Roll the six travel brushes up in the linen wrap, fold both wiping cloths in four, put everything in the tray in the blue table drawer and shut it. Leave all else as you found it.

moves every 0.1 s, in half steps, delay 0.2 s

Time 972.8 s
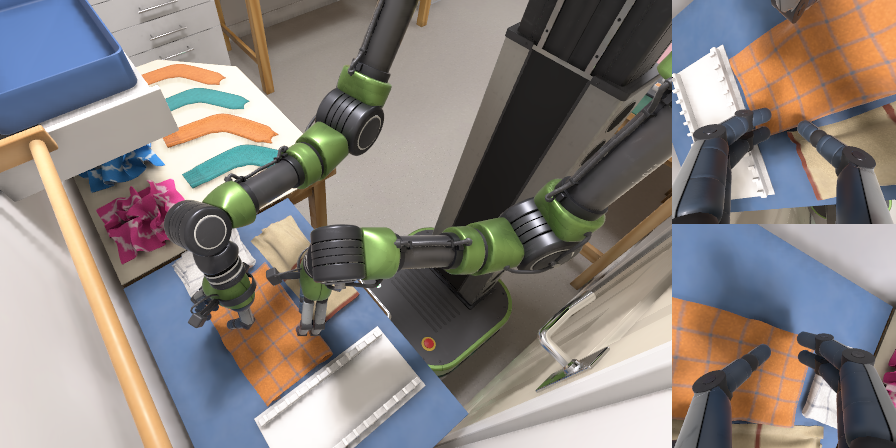C556 R442671314467594493416474548029t500477645i512523647m488523647e503620391 L480671315479593469480527594029t500524646i512478647m488478647e579632334

R519512477498534474500 L472510522525468496500
R519510477498534474500 L472510522525468496500
R519510479500532476500 L476512520526470494500
R517508480500530476500 L477510518523472494500
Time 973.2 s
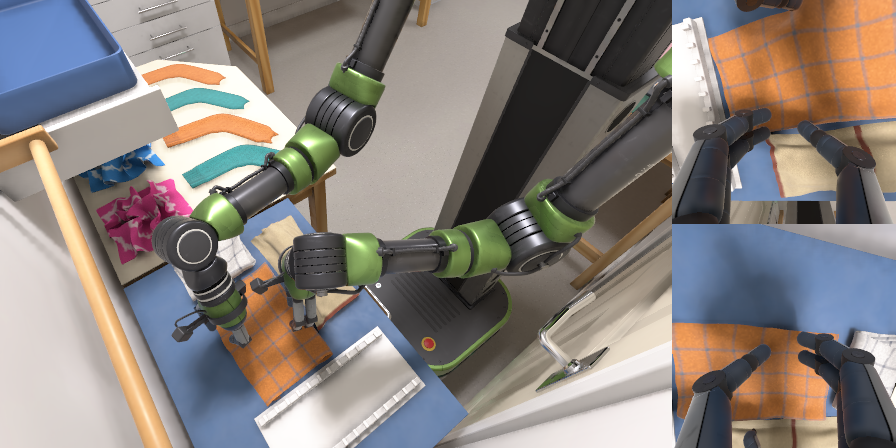C556 R444673309482598498426488566029t500477645i512523647m488523647e499615387 L475673319487597480460513591029t500524646i512478647m488478646e573630333

R513508485499524480500 L482508515521478495500
R510504490499518487500 L488504511514484498500
R508502496500510493500 L494502508
hold
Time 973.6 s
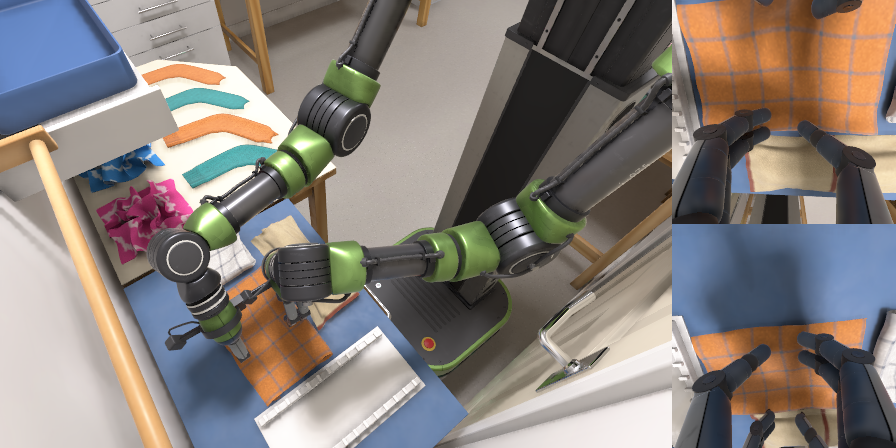C556 R447675305497600500439498579029t500477645i512523647m488523647e496612384 L471675323493600493445502583029t500524646i512478647m488478646e568628332

L502498501500500500500
hold
hold
R500500500t500497500i500503500m500503500 L500502500t500503500i500497500m500497500
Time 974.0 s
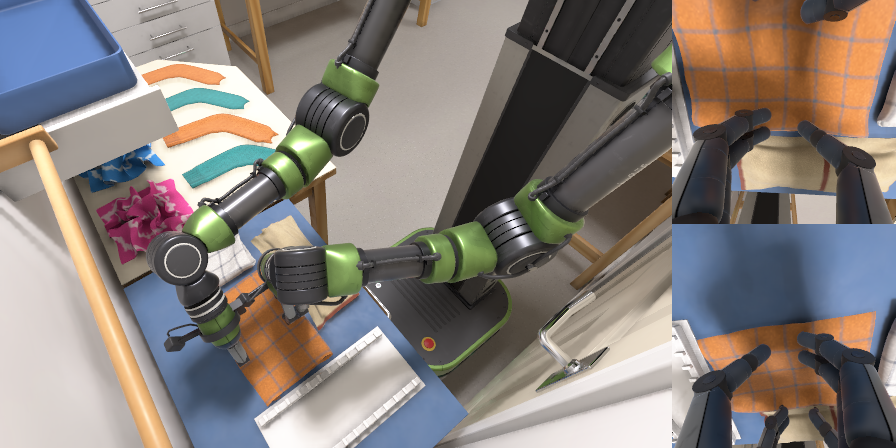C556 R448676305500600500442500582029t500477645i512523647m488523647e495612383 L470676324494600496442500582029t500524646i512478647m488478647e568628332

R502504501 L502504501
R502508501 L502508501i500497500m500497500
R502512504 L503512502
R502514504 L502516501
R502516504 L503518502
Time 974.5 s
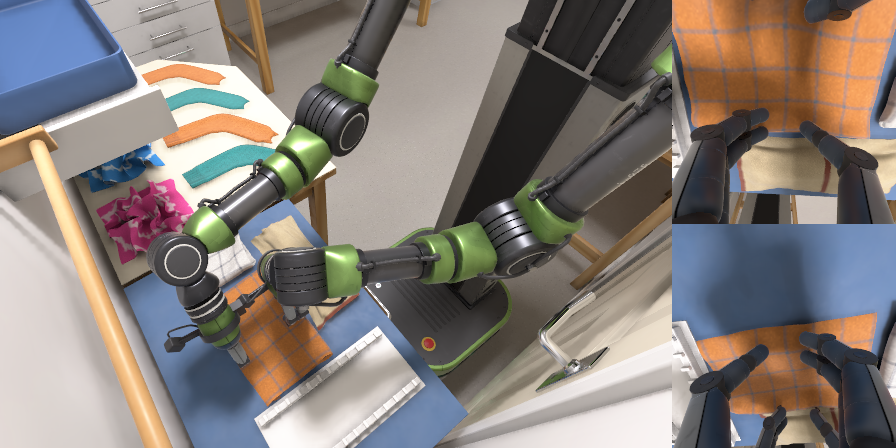C556 R448677305500600500442500582034t500474645i512525647m488525647e495611383 L470676324494600496442500582034t500526646i512475647m488475647e568628331

R503518502 L502518501
R503516502 L503516500
R503516502 L503516500
R502514501 L503516502
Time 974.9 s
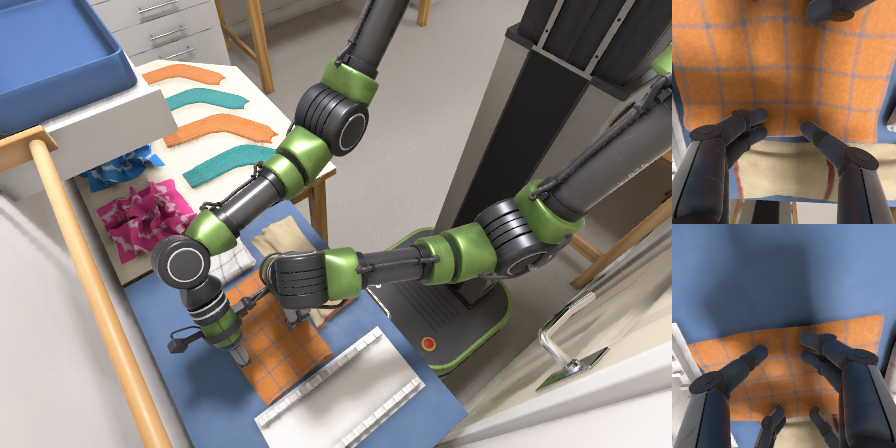C556 R448680305500600500442500582035t500474645i512526647m488526647e495611383 L470680324495600496442500582035t500527646i512475647m488474647e568628332

R502510501 L502512501
R502508501 L502510501
hold
hold
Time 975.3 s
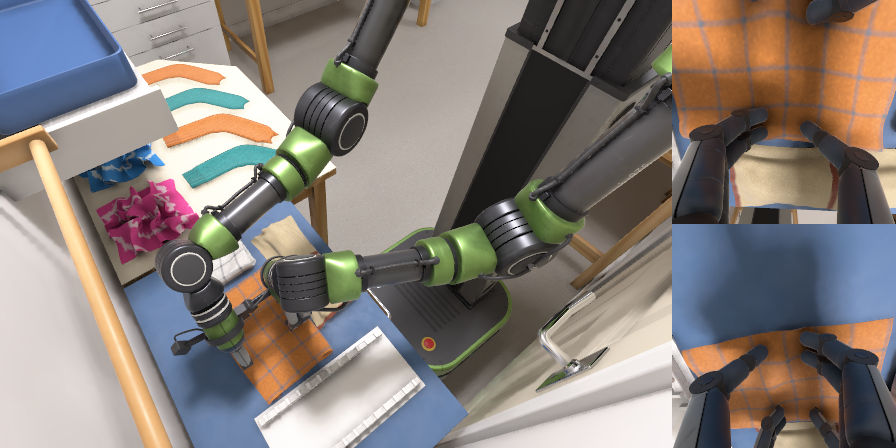C556 R448683305500600500442500582035t500474645i512525647m488525647e495611383 L470683324495600496442500582035t500527646i512474647m488475646e568628332

hold
Rt500505500i500495500m500495500 Lt500495500i500505500m500504501
hold
Rt500505500i500495500 Lt500495500i500505500
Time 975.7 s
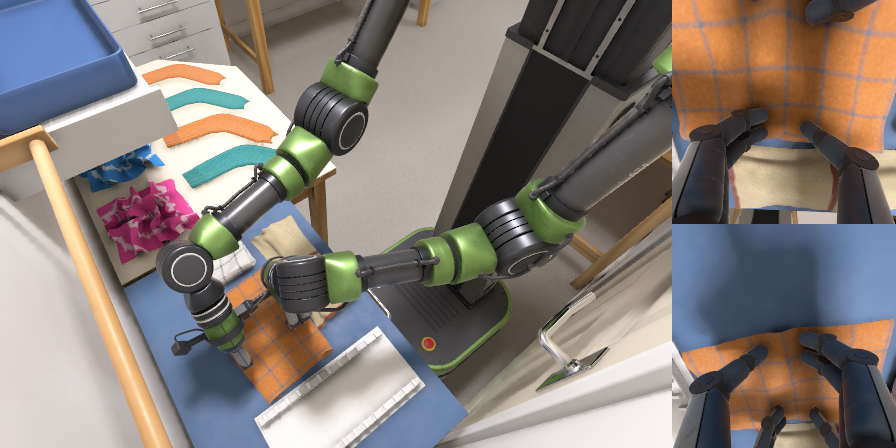C556 R448683305500600500442500582033t500475645i512525647m488525646e495611383 L470683324494600496442500582034t500526646i512475647m488475646e568628332

Rt500505500i500495500m500496500 Lt500495500i500505500m500505500
Rt500505500i500495500m500496500 Lt500495500i500505500m500505500
Rt500505500i500495500m500496500 Lt500495500i500505500m500505500
Rt500505500i500495500m500496500 Lt500495500i500505500m500505500
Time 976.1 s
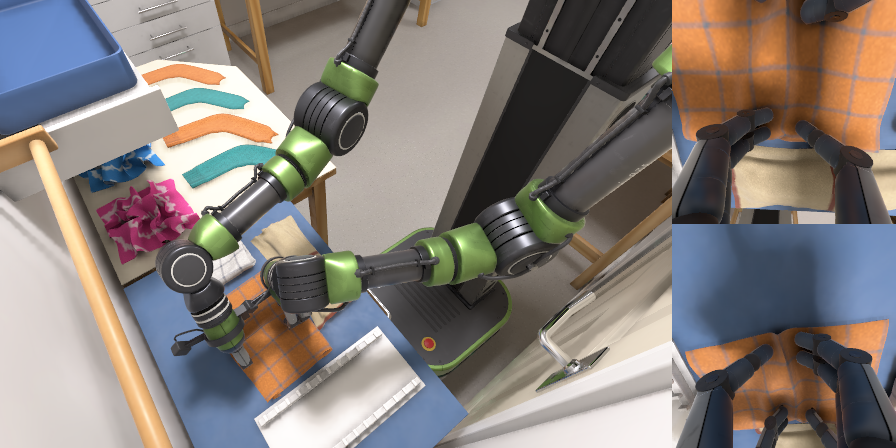C556 R448683305500600500442500582022t500480645i512519646m488520646e495611383 L470683324494600496442500582024t500521646i512481647m488479646e568628331

Rt500505500i500496500m500496500 Lt500495500i500505500m500505500
Rt500505500i500496500m500496500 Lt500495500i500505500m500505500
Rt500505500i500496500m500496500 Lt500495500i500505500m500505500
Rt500505500i500496500 Lt500495500i500505500m500505500
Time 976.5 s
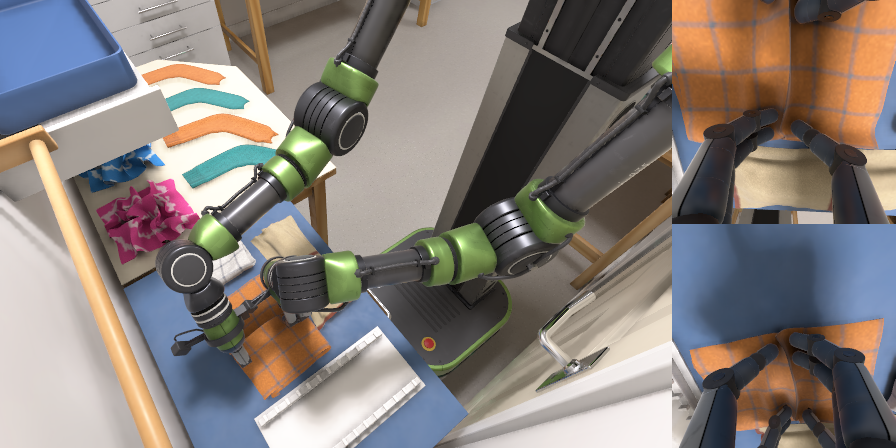C556 R448683305500600500442500582011t500487645i512513646m488515646e495611383 L470683324494600496442500582013t500515646i512487647m488483646e568628331

Rt500505500i500496500m500496500 Lt500494500i500505500m500505500
Rt500505500i500495500 Lt500494500i500506500m500505500
Rt500505500i500495500m500496501 Lt500494500i500506500m500505500
Rt500506500i500495500m500496501 Lt500499499i500506499m500506499
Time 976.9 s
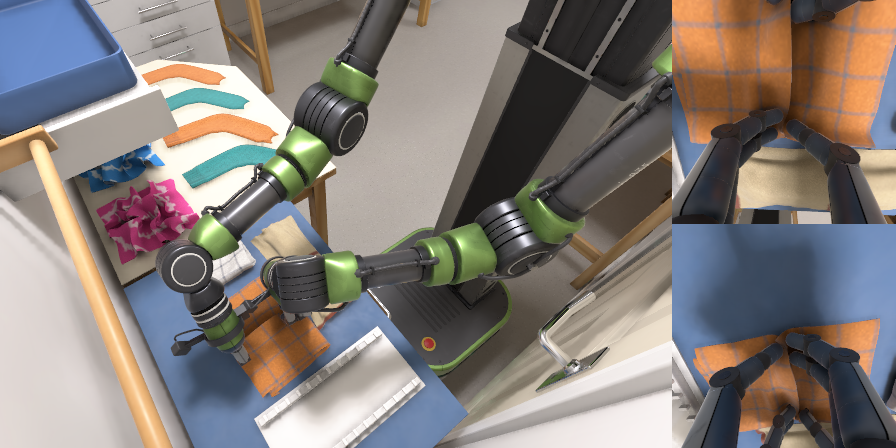C556 R448683305500600500442500582002t500492646i512510647m488512646e495611383 L470682324494600496442500582004t500510646i512492647m488487647e568628331

Rt500502499i500494500m500495500 Li500507499m500506500
Rt500501499i500494499m500494499 Lm500506500
Ri500493499m500493499 Lt500498499i500503499m500501499
Ri500493499 Lt500493497i500505497m500503498
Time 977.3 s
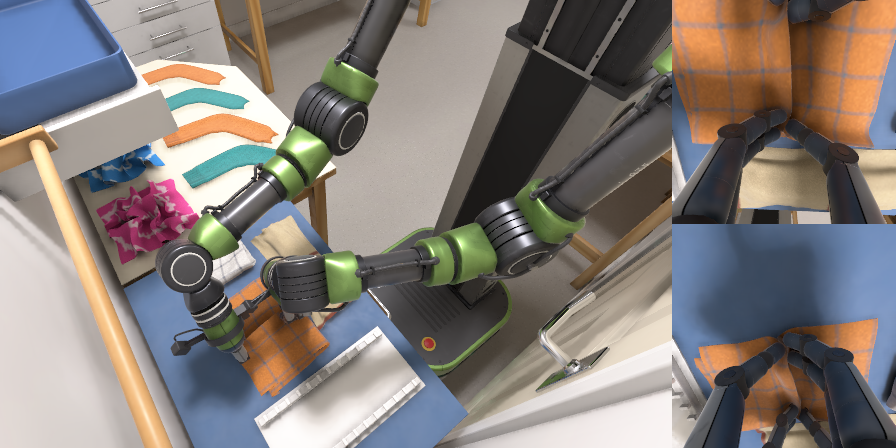C556 R448683305500600500442500582000t500493647i512507648m488509647e495611383 L470682324494600496442500582001t500511646i512495648m488490647e568628331

Ri500498499m500494500 Lt500488496i500507496m500506497
Rt500504498i500497498m500498499 Lt500486494i500510495m500508496
Rt500509496i500494497m500495497 Lm500508497
Rt500512495i500490496m500492496
Rt500514494i500488495m500490496 Lm500508497
hold
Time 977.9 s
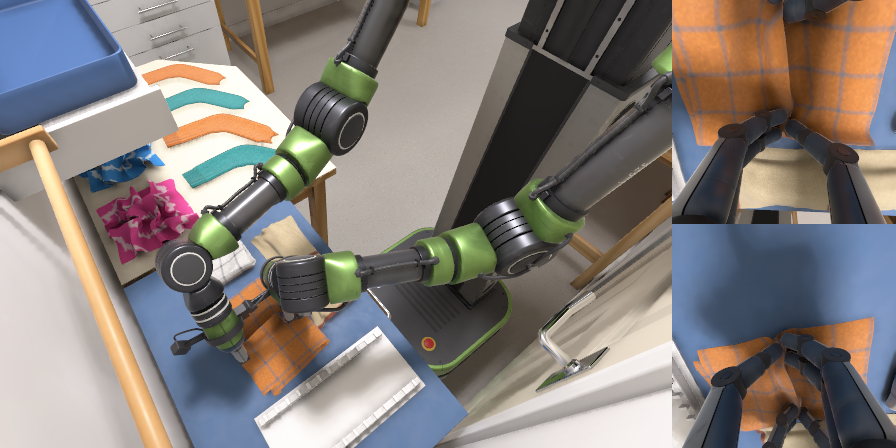C556 R448683305500600500442500582000t500491646i512505647m488506647e495611383 L470683324494600496442500582000t500510646i512495647m488491646e568628331

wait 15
R503496502 L504496501
R503488502 L504488501
R503482502 L503482502
R502476501 L502478501
